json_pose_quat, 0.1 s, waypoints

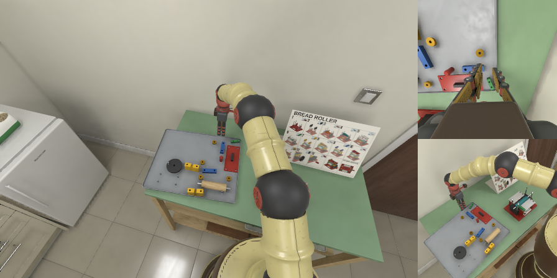R 789 64 105, -2 0 -100, 97 -25 -2, 26. Base. Camera 58 188 974, 61 -4 -79, -6 -100 0
{"arm": {"position": [0.789, 0.064, 0.105], "rotation": [0.005, -0.791, -0.611, 0.010], "gripper": 0.026}, "base": [0.000, 0.000, 0.000]}

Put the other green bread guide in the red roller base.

{"arm": {"position": [0.816, 0.076, 0.091], "rotation": [0.001, -0.810, -0.587, 0.003]}}
